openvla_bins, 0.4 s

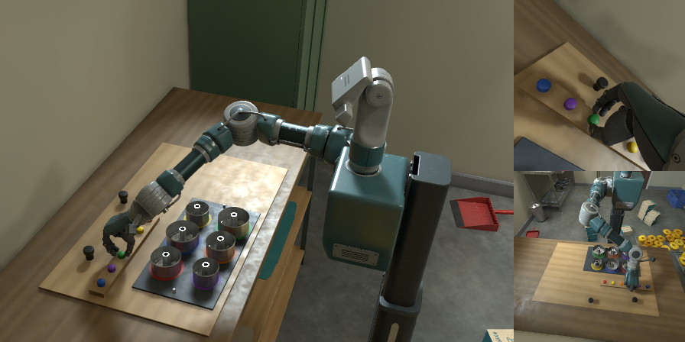R -374 221 1553, -4 82 58, -97 -17 18, 21, tips 15 29 124, 23 65 125, 6 65 125, -10 40 66, -21 39 59. Base. Camera 1135, 4 -82 -58

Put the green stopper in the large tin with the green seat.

128 130 130 128 128 128 39 128 126 128 128 124 128 128 123 128 128 128 128 128 128 128 128 128 128
